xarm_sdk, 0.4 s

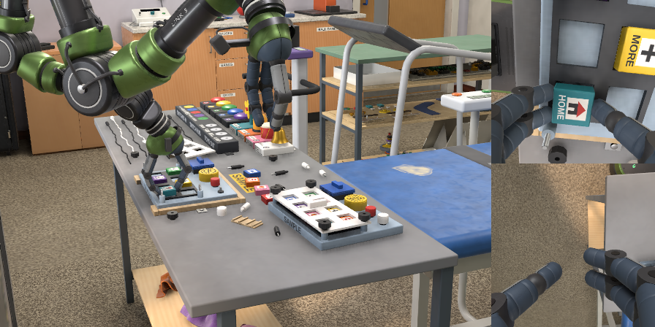R 378 -547 1151, 0 0 -100, -4 100 0, 20, tips 0 -19 145, 12 18 147, -12 18 147. L 329 67 846, -1 0 -100, 100 2 -1, 32, tips 0 24 145, 12 -24 146, -12 -25 146. Base. Camera 48 -1457 1387, 29 91 -30, 95 -31 -3
right.set_servo_cartesian([378.0, -547.3, 1151.2, 180.0, 0.2, -177.9])
right.set_gripper_position(135)
right.move_thumb(0.0, -19.0, 145.0)
right.move_index(11.5, 18.1, 146.5)
right.move_middle(-11.5, 18.0, 146.6)
left.set_servo_cartesian([329.1, 66.9, 846.0, -179.1, 0.0, 91.1])
left.set_gripper_position(213)
left.move_thumb(0.0, 24.1, 144.8)
left.move_index(11.5, -24.4, 146.5)
left.move_middle(-11.5, -24.9, 145.9)
base.move(0.0, 0.0, 0.0)

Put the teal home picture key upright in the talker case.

right.set_gripper_position(137)
right.move_thumb(0.0, -18.8, 145.2)
right.move_index(11.5, 18.1, 146.4)
right.move_middle(-11.5, 17.7, 146.7)
left.set_servo_cartesian([329.1, 66.7, 842.9, -179.1, 0.0, 91.1])
left.set_gripper_position(196)
left.move_thumb(0.0, 24.7, 144.7)
left.move_index(11.5, -23.6, 146.5)
left.move_middle(-11.5, -24.1, 146.0)
base.move(0.0, -0.1, 0.0)
